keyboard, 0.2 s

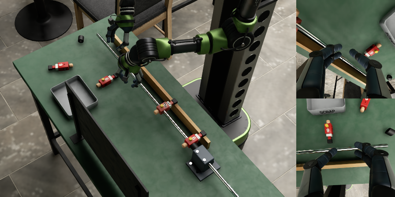R -132 1409 1269, -41 87 -28, -58 0 82, 42, tips 0 -30 145, 12 29 147, -12 29 147. L -63 1416 1071, -1 100 2, -96 -1 29, 18, tips 0 18 146, 12 -17 146, -12 -17 147. Base. Camera 1530, 1 82 57, 100 -1 0

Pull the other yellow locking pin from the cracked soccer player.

R> d30 s37 L> d39 s28
